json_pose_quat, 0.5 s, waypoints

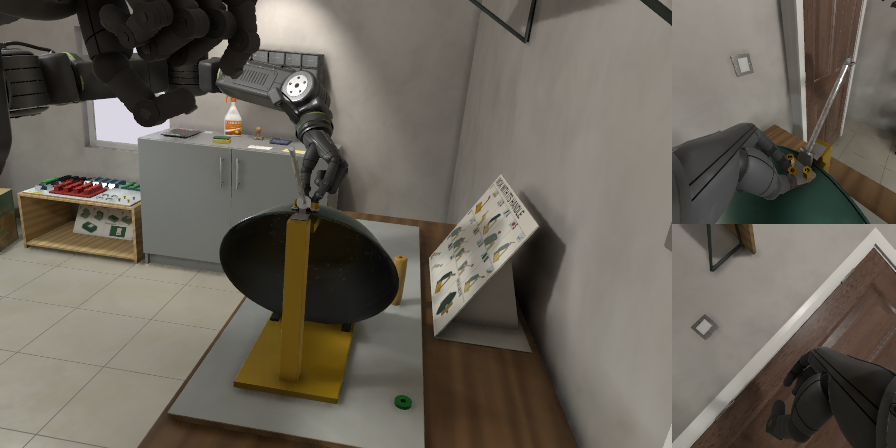R 602 -278 510, 64 0 -77, 77 0 64, 11, tips 14 23 91, 14 56 92, 5 36 62, -8 34 55, -17 33 50. L 568 217 313, -23 -48 -85, -90 43 0, 0, tips 11 -30 104, 13 -48 106, 5 -37 56, -8 -34 51, -18 -33 46. Base. Camera 701 -532 538, -11 94 -33, 99 15 8
{"right": {"position": [0.602, -0.278, 0.510], "rotation": [0.242, 0.665, 0.665, 0.239], "gripper": 0.011, "thumb": [0.014, 0.023, 0.091], "index": [0.014, 0.056, 0.092], "middle": [0.005, 0.036, 0.062], "ring": [-0.008, 0.034, 0.055], "little": [-0.017, 0.033, 0.050]}, "left": {"position": [0.568, 0.217, 0.313], "rotation": [0.234, 0.512, -0.813, 0.150], "gripper": 0.000, "thumb": [0.011, -0.030, 0.104], "index": [0.013, -0.048, 0.106], "middle": [0.005, -0.037, 0.056], "ring": [-0.008, -0.034, 0.051], "little": [-0.018, -0.033, 0.046]}, "base": [0.000, 0.000, 0.000]}

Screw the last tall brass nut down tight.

{"right": {"position": [0.602, -0.279, 0.509], "rotation": [0.241, 0.666, 0.665, 0.239], "index": [0.015, 0.055, 0.092], "little": [-0.018, 0.033, 0.050]}, "left": {"position": [0.566, 0.216, 0.315], "rotation": [0.222, 0.579, -0.768, 0.163], "gripper": 0.003, "thumb": [0.011, -0.027, 0.105], "index": [0.013, -0.051, 0.106], "middle": [0.005, -0.037, 0.057]}}
